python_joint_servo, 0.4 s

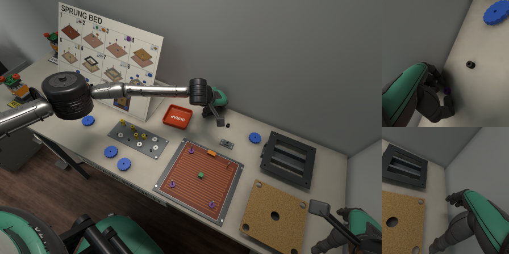R joints 90 85 -78 105 71 -64 35, 520 -429 109, 0 0 -100, 98 -19 0, 96, tips 15 -12 123, 21 106 124, 4 106 125, -13 107 122, -28 104 102. L joints 86 8 -85 53 48 -61 35, 690 18 -1, 6 22 -97, -96 27 0, 15, tips 17 -26 107, 17 -68 108, 7 -44 74, -10 -40 66, -22 -39 60. Torso joints 252. Base. Camera 257 -211 603, 45 34 -83, 65 -76 4
right.servo_j([1.571, 1.486, -1.355, 1.839, 1.233, -1.118, 0.608])
right.gripper.move(0.096)
right.move_thumb(0.015, -0.012, 0.123)
right.move_index(0.021, 0.106, 0.124)
right.move_middle(0.004, 0.106, 0.125)
right.move_ring(-0.013, 0.107, 0.122)
right.move_little(-0.028, 0.104, 0.102)
left.servo_j([1.502, 0.135, -1.490, 0.932, 0.843, -1.070, 0.607])
left.gripper.move(0.015)
left.move_thumb(0.017, -0.026, 0.107)
left.move_index(0.017, -0.068, 0.108)
left.move_middle(0.007, -0.044, 0.074)
left.move_ring(-0.010, -0.040, 0.066)
left.move_little(-0.022, -0.039, 0.060)
torso.move(0.252)
base.move(0.000, 0.000, 0.000)

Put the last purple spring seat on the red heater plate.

left.servo_j([1.500, 0.135, -1.491, 0.932, 0.841, -1.067, 0.608])
left.gripper.move(0.007)
left.move_thumb(0.018, -0.031, 0.107)
left.move_index(0.018, -0.062, 0.108)
